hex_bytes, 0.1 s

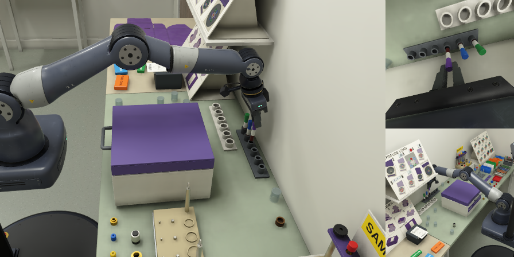R 245 675 926, 26 96 6, -21 0 98, 15. Base. Camera 792, 3 61 79, 100 -6 0

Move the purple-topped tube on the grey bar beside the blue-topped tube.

808800820800800800E96800800800
